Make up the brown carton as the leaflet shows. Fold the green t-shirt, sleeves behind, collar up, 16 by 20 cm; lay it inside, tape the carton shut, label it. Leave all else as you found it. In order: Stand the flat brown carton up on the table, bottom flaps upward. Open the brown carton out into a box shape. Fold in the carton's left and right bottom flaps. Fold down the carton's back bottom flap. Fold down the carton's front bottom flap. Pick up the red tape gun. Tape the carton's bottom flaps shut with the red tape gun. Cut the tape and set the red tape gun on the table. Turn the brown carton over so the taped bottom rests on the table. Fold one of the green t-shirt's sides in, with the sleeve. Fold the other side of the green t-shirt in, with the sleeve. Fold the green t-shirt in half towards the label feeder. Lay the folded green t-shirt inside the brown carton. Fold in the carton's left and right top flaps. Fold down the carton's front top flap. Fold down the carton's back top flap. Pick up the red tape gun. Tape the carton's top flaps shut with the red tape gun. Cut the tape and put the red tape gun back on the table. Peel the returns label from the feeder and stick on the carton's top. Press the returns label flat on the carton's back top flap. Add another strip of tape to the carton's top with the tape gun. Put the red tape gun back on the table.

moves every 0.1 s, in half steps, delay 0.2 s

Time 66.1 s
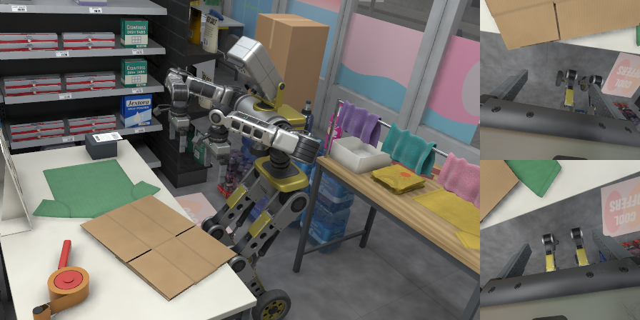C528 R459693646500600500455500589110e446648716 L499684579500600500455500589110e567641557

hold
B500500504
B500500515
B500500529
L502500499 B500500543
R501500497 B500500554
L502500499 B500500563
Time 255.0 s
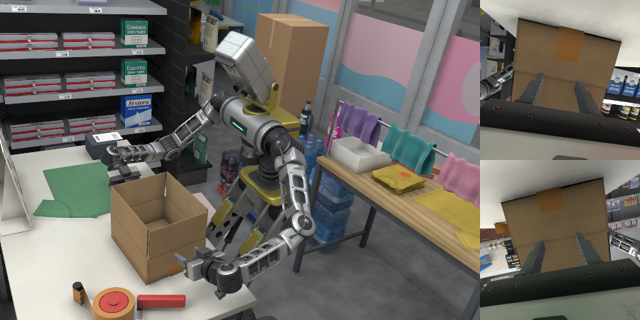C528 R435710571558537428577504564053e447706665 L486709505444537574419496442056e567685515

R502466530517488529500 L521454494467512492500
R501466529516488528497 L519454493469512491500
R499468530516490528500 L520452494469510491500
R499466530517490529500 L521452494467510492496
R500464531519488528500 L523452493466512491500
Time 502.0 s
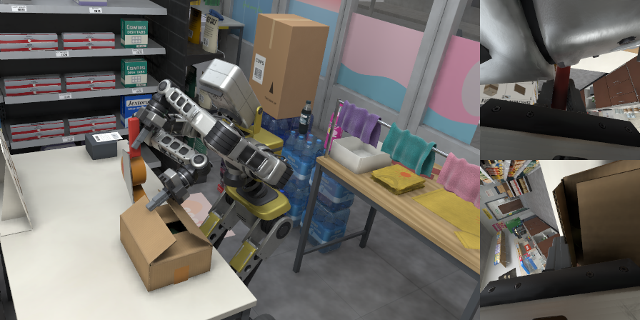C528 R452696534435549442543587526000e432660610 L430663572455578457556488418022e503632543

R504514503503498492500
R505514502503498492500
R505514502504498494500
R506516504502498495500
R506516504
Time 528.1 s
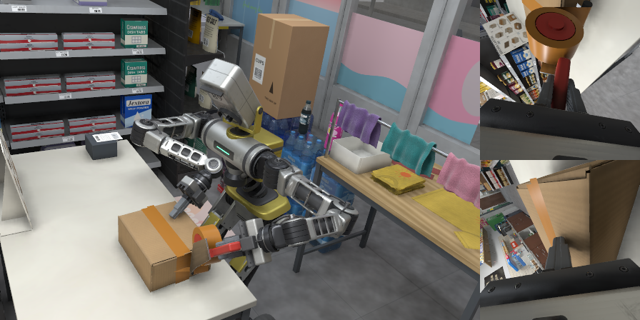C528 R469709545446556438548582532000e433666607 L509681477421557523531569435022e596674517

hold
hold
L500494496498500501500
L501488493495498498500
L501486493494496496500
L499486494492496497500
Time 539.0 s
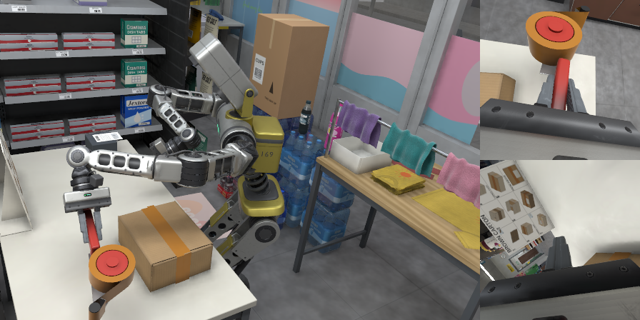C528 R430696596420558482559581498000e440651670 L420683479525577441408500460022e475643512

L502496499499500498500 B500500459
L504496498 B500500468
B500500479
B500500490
R501498497 L503498496
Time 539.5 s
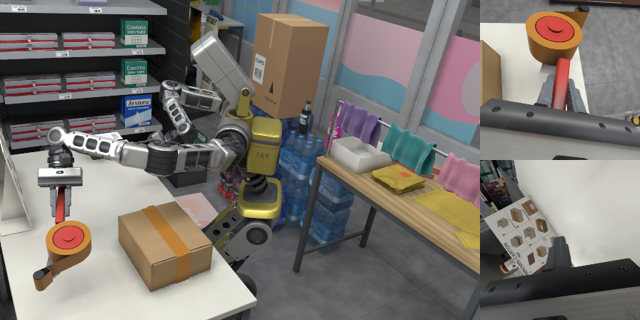C528 R426696612419558496558581488000e447651682 L397683498516577438403500476022e459643521

hold
hold
L499496503496500500500
hold
hold
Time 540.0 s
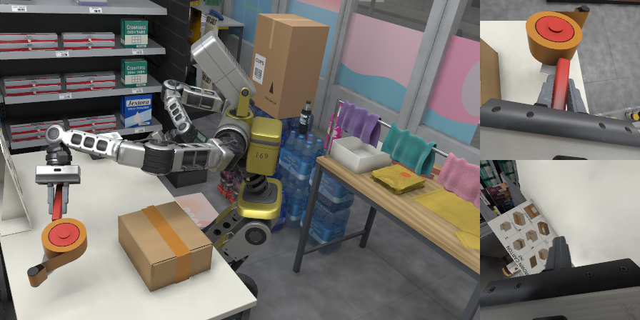C528 R426695613419558497558581488000e447651682 L396683499515577438403500477022e459643521

L501530502495500498500
L501564502489500497500
L500576500488498495500
L500572500489498497500
L501572502490500498500
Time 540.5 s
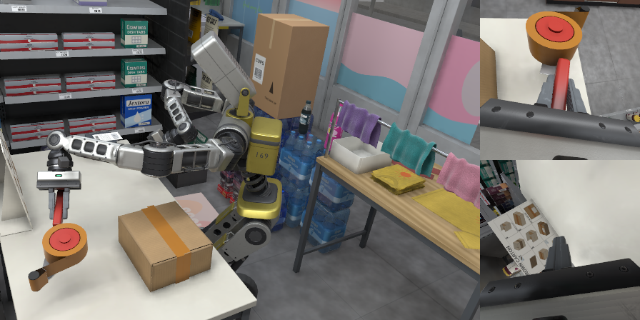C528 R426695613419558497558581488000e447651682 L396692499516574434403500477022e458647521

L501572502489500497500
L501560502489500497500
L500544500489500497500
L500538500489500497500
L501540502490500498500
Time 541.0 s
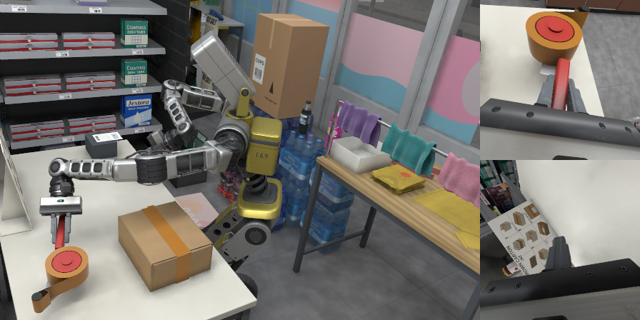C528 R426695613419558497558581488000e447651682 L396711499518568429403500476022e454655523

L501540502490500498500
L500536500490500498500
L500520500492500497500
hold
L501496502
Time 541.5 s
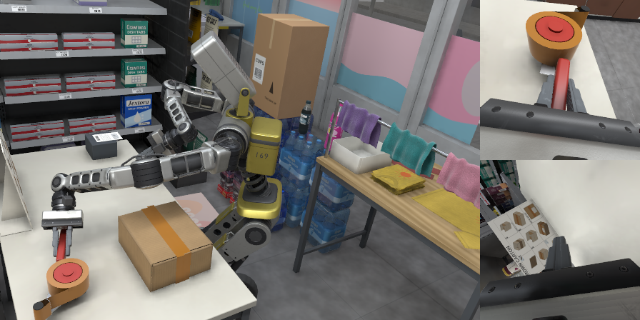C528 R426695613419558497558581488000e447651682 L396722499519563425403500476022e451660526

hold
hold
hold
L502494499
hold
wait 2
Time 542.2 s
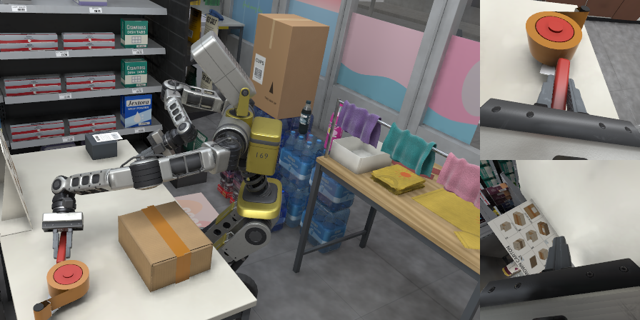C528 R426695613419558497558581488000e447651682 L396722499519563425403500476022e451660526

L501498502
L501502502
L500508500
L500508500
L500508500
L500508500
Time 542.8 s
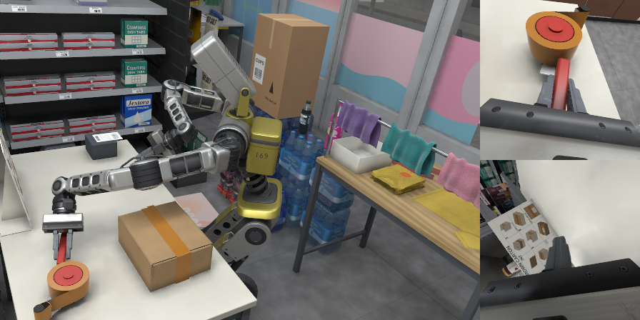C528 R426695613419558497558581488000e447651682 L396724499519563425403500476022e451660526

L500508500496500497500
L503506501
L503508501
L500508500496500500500
L500508500
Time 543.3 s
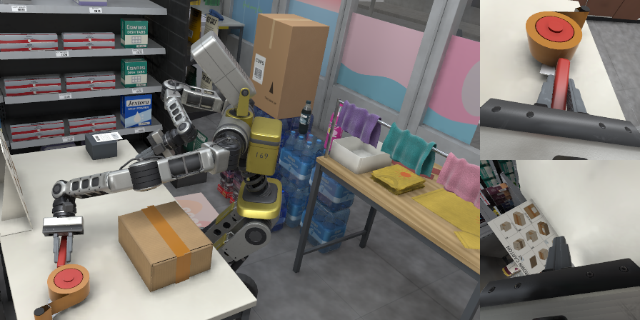C528 R426695613419558497558581488000e447651682 L396727499519563424403500476022e450662527

L500506500
L500508500
L500510500499500498500
L501510502
hold
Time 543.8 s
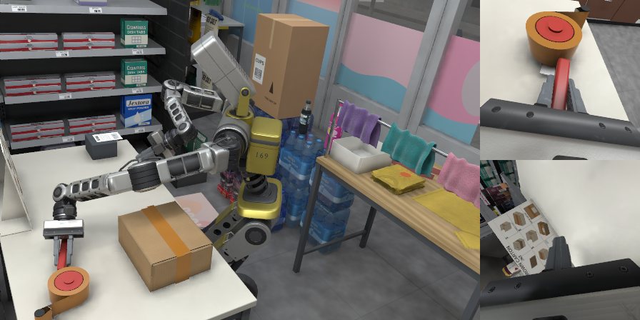C528 R426695613419558497558581488000e447651682 L396729499519560422403499476022e449664529

hold
hold
L500498500497500499500
hold
hold
L500496500
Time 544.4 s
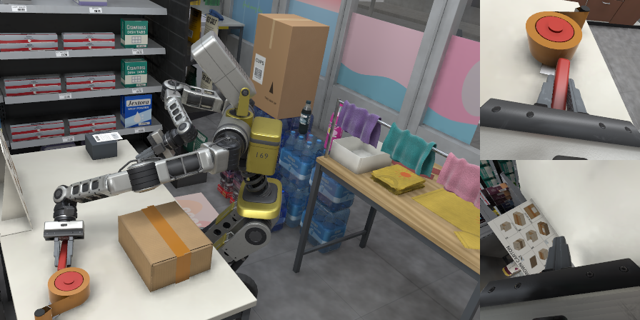C528 R426695613419558497558581488000e447651682 L396730499519558421403499476022e448664529

hold
L500498500499500498500
L500498500502500499506
L500500500504500500500
L502502499507500501517
hold
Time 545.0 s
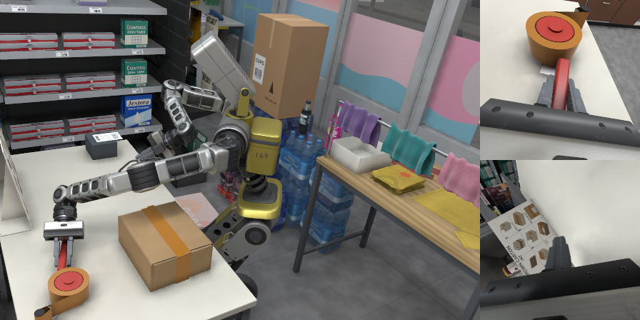C528 R426695613419558497558581488000e447651682 L396730499519559422403499476022e449664529

hold
hold
L501500502502500499519
hold
L500498500500500500500
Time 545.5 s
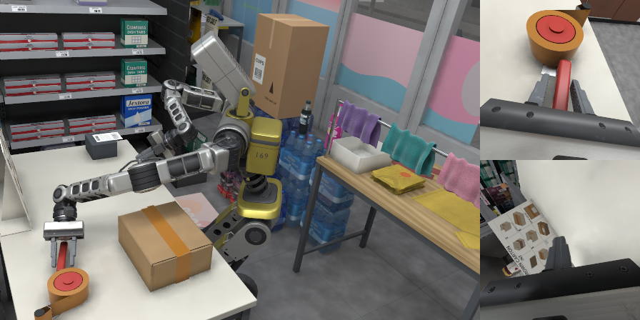C528 R426695613419558497558581488000e447651682 L396730499519562423403500476054e449664528

hold
L499492503
L498476505
L499464507
L499462507
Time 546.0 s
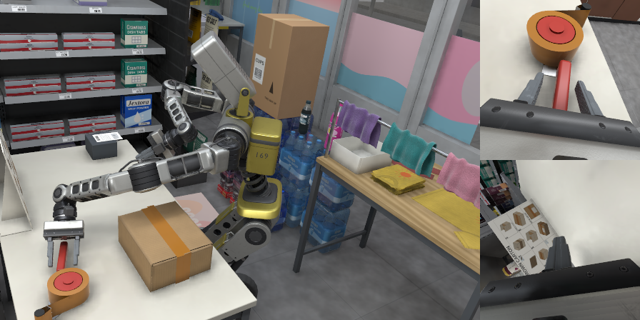C528 R426695613419558497558581488000e447651682 L396728500519562424403500476058e450662528

L501460506
L508454507
L513450507
L511450508
L508462507
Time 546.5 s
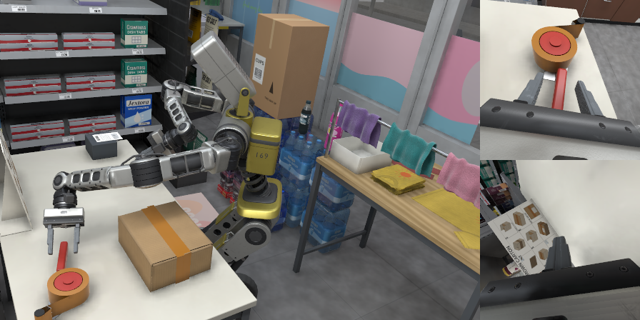C528 R426695613419558497558581488000e447651682 L397717502519562424403500476058e452657525

L505482504
hold
hold
hold
hold
L500502500
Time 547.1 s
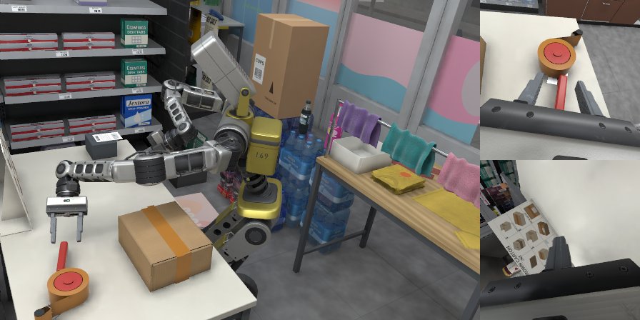C528 R426695613419558497558581488000e447651682 L399710503519562424403500476058e454654523

hold
L500502500
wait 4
R495502503
R487504505499498498500
R478508509497496495500
